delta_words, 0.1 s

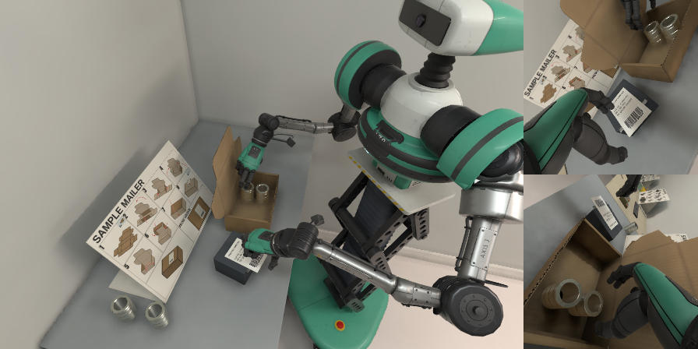R -36 762 772, -25 97 8, -34 -1 -94, 68, tips 14 5 124, 24 88 126, 6 88 126, -10 40 66, -22 39 59. L 8 733 432, -13 99 -5, 74 6 -67, 68, tips 15 -5 124, 24 -88 126, 7 -88 125, -10 -40 66, -21 -39 59. Base. Camera 878, 1 69 72, 100 -2 0

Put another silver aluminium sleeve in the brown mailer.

R right 6 up 15 away 9 tipnear 1 cw 3t500500500i500500500m500500500r500500500l500500500 L left 23 up 5 near 12 ccw 5 tipleft 1 close 1t500499500i500500500m500500500r500500500l500499499 B500500500
